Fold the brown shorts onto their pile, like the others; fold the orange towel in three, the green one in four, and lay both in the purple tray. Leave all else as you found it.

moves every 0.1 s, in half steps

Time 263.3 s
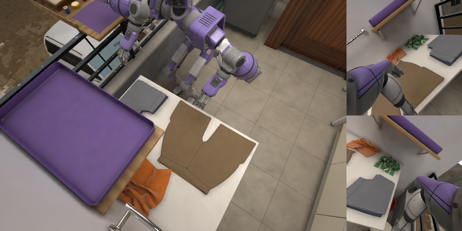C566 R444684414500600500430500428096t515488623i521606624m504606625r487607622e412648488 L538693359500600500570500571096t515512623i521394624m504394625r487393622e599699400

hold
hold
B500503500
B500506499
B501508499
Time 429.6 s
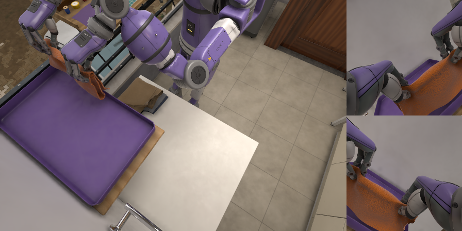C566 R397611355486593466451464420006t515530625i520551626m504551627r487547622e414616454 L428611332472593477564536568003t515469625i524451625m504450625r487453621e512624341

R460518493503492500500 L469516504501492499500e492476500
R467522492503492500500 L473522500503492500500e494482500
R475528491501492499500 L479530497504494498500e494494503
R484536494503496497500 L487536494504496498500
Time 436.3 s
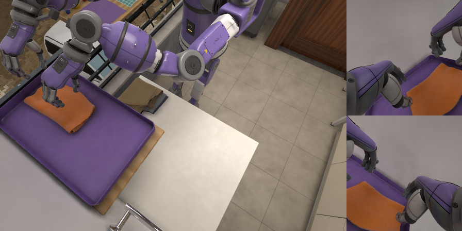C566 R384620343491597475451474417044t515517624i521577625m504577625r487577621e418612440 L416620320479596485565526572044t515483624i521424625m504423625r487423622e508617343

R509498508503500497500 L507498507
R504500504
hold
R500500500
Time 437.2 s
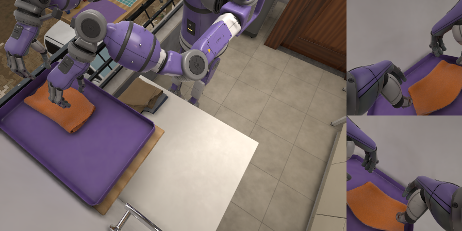C566 R390620341494597476454476415044t515517624i521577625m504577625r487577621e420612439 L422620319481597485563524574044t515483624i521424625m504423625r488423622e513617344

B465495555
L504496504500500500500 B464495557
B470496547
B482497529
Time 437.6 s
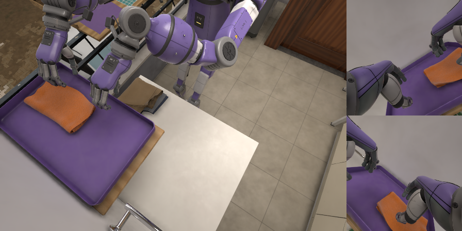C566 R417619334497597475467476409044t515517624i521577625m504577625r487577621e429612434 L452619317483597482551525583044t515483624i521424625m504423625r488423622e536617355

L493506496
hold
hold
hold
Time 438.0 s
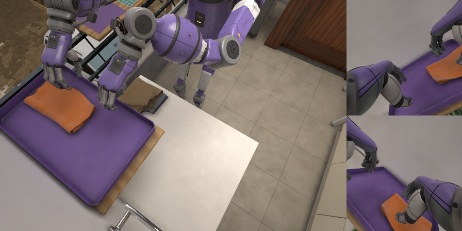C566 R418620332498597476469476408044t515517624i521577625m504577625r487577621e430612434 L453620316484597482549524584044t515483624i521424625m504423625r488423622e538617357

hold
hold
hold
hold
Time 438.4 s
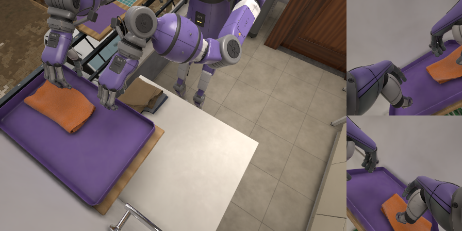C566 R418619333498597475469476408044t515517624i521577625m504577625r487577621e430612434 L454619317483597482549524583044t515483624i521424625m504423625r488423622e538617357

hold
hold
R506500511t500501500i500499500m500498500r500499500 L505500510t500499500i500501500m500501500r500502500
R513502525500502500500t500505500i500496500m500495500r500495500 L512502519500502500500t500495500i500505500m500504500r500505500
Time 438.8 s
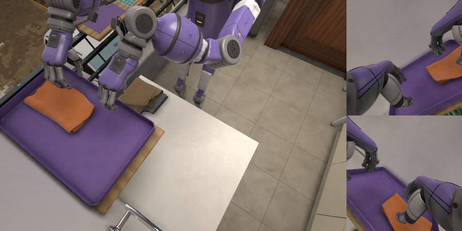C566 R419619333497597475469476408044t515517624i521577625m504576625r487577621e430613434 L454619317483597482549524583044t515483624i521424625m504424625r488424622e539618357

R519502542500504500500 L520502532500504500500
R527502554500506500500t500501500i500499500m500499500 L525502541500506500500t500499500i499500500m500499500
R534504566501508501500t500504500i500498500m500498500 L528504552500508500500t500495499i500502500m500501500
R538510575501508501500t499500500m500499500 L533510559501508499500t500499500i500501500m500502500
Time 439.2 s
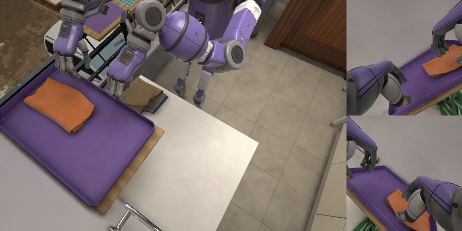C566 R424620344496597475465475410037t515521624i521573625m504573625r487572621e425617443 L459620326482597482553525581038t515479624i521427625m504425625r488428622e543622355

R539514579500508500500t500504500i500498500m500498500 L533514562500508497500t500496500i500503500m500502500
R538518577501510499500t500511498i500494499m500496499 L531518561500510497500t501489498i500507499m500503499
R533526573503512500500t500501500i500499500m500499500e483512552 L529526561501512499500t500499500i500501500m500500501
R529536569504514501500t500497501m500501500 L526536561501514499500t499503500i500498500m500501500
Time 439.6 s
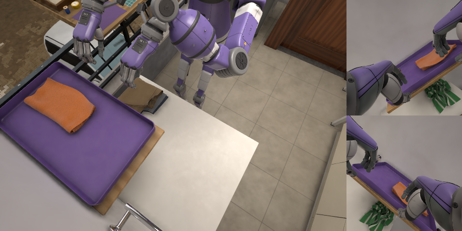C566 R432624361493597475459475412025t515529623i521569625m504569625r487572621e420621455 L466624339482597483559525577025t516471623i521432625m504429625r488428622e549629354

R520554556506508500500 L515554549503510497500m500500501e523534502
R510572539507502495500 L505570537505506494500t500504501
R503584524507500495500t500499500 L500582527505502494500
R499584516506498497500 L497584519504502496500
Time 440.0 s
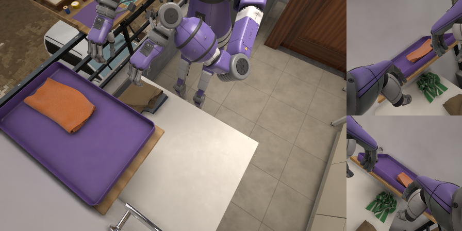C566 R435638370493598479455479413033t515522625i521571625m504571625r487572621e419627464 L468638348484598486563521575034t515478624i521428625m504429626r488428622e553637356

R499584513506498497500 L496586513506502497500
R499586510506498497500 L495586512506502497500
R495588506506498497500 L492588509504500496500
R493586502e505524521 L489586506504500496500
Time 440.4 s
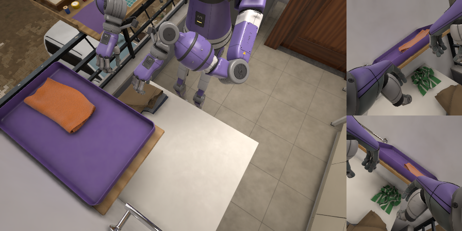C566 R434656372496598483456483412034t515522625i521571625m504571625r487572621e420634470 L467656350486598489564517575034t515478625i521428625m504429626r488428622e556647359

R492588500503498497500 L487588502503502497500
R490586499504498496500 L487584499504502498500
R490580496 L489578498503502497500e509524514
R491568495503500497500 L489568498503502497500e506518511
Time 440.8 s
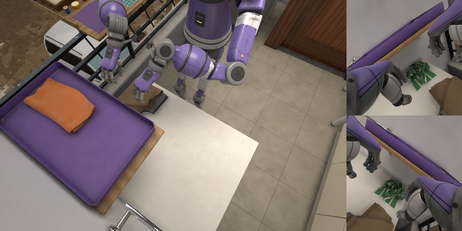C566 R433672372498599485457486411034t515522625i521571625m504571625r487572621e421639473 L465672351488599492565514574034t515478625i521428625m504429626r488428622e557654363

R493550493 L491550495e503514508
R494536495501498499500 L493536496e500512508
R497518497 L496518499
hold
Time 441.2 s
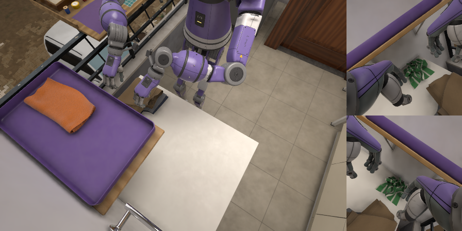C566 R431682371500599487457488410034t515522625i521571625m504571625r487572621e423642473 L463682350489599493566513574034t515478625i521428625m504429626r488428622e558656365

hold
hold
R503508500 L500508500503500500500e499512504
R501526501503500500500e504536496 L501526501504500498500e495540512
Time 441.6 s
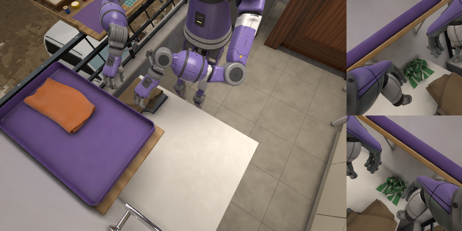C566 R431683371500599487457488410034t515522625i521571625m504571625r487572621e423642473 L463683350489599494566512574034t515478625i521428625m504429626r488428622e558657365

R503546503504500498500e503568494 L503548503e489574515
R501558501503500497500e503586494 L501558501501500499500e487594515
R499558501e501588496 L499558501e484596518
R499546499e501576496 L499544499e484584515
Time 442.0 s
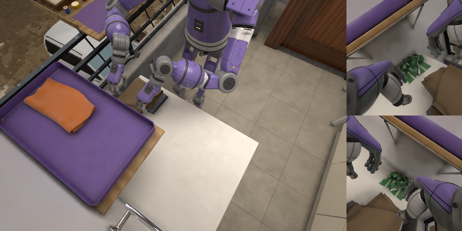C566 R432696372501599489457491410034t515522625i521571625m504571625r487572621e424659472 L463696351490599496566510574034t515478625i521428625m504429626r488428622e556674369

R499540499e500568494 L500540500e486574512
R501538499e500566494 L500538500e486570509
R500532500e500562494 L499532499e485564508
R499532499499500501500e500562494 L499532499e483564509
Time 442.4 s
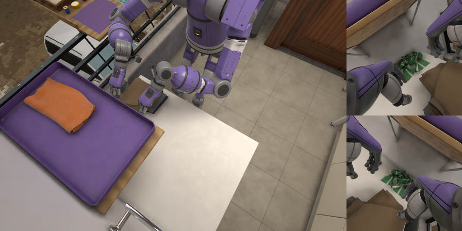C566 R432704372501599488457490410034t515522625i521571625m504571625r487572621e424673471 L463704350490599495566510574034t515478625i521428625m504429626r488428622e553690371

R499534499e503564494 L500534500e482566514
R499534499499500501500e505568494 L499534499497500500500e483568519
R499526499e505564491 L499524499e480562519
R500516497499500501500e507556490 L499516499499500501500e477552520
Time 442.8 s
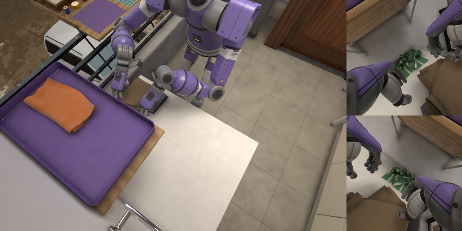C566 R431710371500599488457489410034t515522625i521571625m504571625r487572621e424687470 L463710350490599494566511574034t515478625i521428625m504429626r488428622e549703375

R500500497e507530493 L499500499499500501500e482526516
hold
R500500500
hold
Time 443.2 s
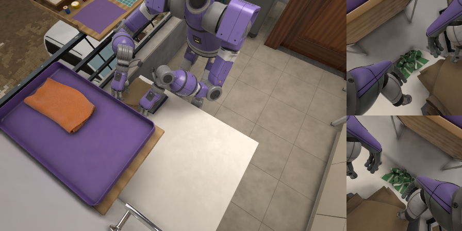C566 R431710371500599487457488410034t515522625i521571625m504571625r487572621e425690469 L463710350489599493566512574034t515478625i521428625m504429626r488428622e547707377

hold
R495502493t500498500i500503500m500502500r500502500 L495502493t500502500i500498500m500498500r500498500
R489502485 L489502485e499490480
R483504474 L482504473i500499500e498480466
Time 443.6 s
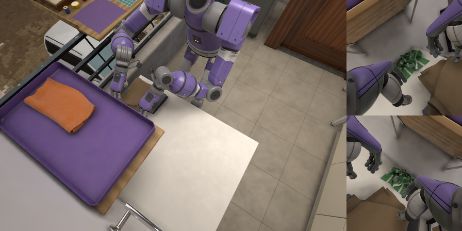C566 R430710369499599487457488410037t515521625i521573625m504573625r487574621e425690467 L461710348489599493566512574037t515479625i521427625m504427626r488427622e546706375

R477506466 L476508464e498472458
R471508458500502500500 L470510459e496464453
R468512455 L468512452e495460452
R468516449 L466516451500500500500e488466465
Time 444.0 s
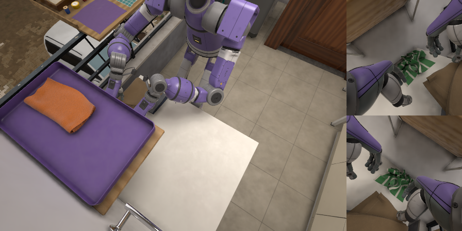C566 R424712360500599487457489411038t515520625i521574625m504573625r487574621e426690460 L455712338490599493566512574038t515480625i521427625m504427626r488426622e545699365

R468518452501500499500 L468520452501500499500
R468520452 L465520455
R468520452 L465522455
R468522452501500501500 L467524454501498499500
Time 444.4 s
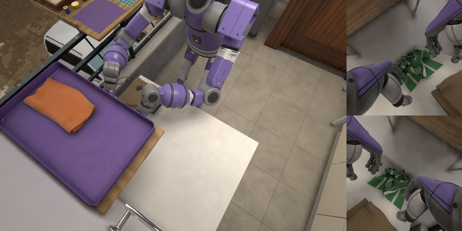C566 R417716349501599489457490410038t515520625i521574625m504573625r487574621e427690451 L448717329491599495566510574038t515480625i521427625m504427626r488426622e540694363

R468526455504500501500 L468526455
R471532458 L467530459503500500500
R474536460503502500500 L470536462
R480538468 L476538473501500499500
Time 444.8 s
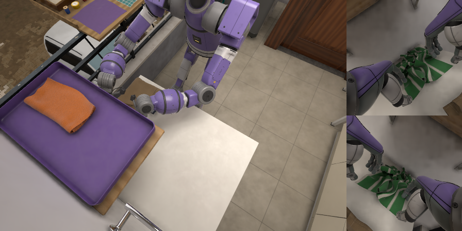C566 R411723341501600492456493410038t515520625i521574625m504573625r487574621e429688441 L441723320492600497566508575038t515480625i521427625m504427626r488426622e533690362

R486538479501500501500 L486536482
R494532489 L491530492500500500500
R498524496 L496520496
R500514500 L497510500
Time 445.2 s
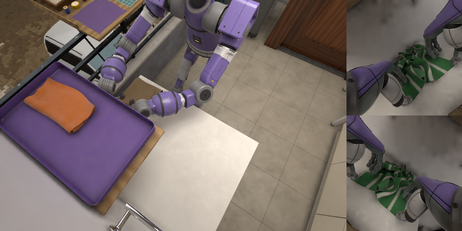C566 R410729338500600492456493410038t515520625i521574625m504573625r487574621e431689438 L440729318493600497566507575038t515480625i521427625m504427626r488426622e530689364

hold
hold
hold
R499502499 L501504499
R499506499 L501506499501500499500
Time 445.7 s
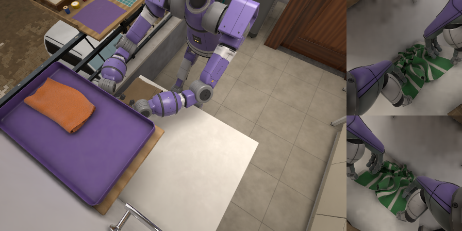C566 R409729338500600492456493410038t515520625i521574625m504573625r487574621e432689438 L440730318493600497566507575038t515480625i521427625m504427626r488426622e530689364

R500510497503500500500 L499510499
R500514497506500500500 L497512497501500496500
R498514496 L498516496501500496500
R498516496503500500500 L497516497
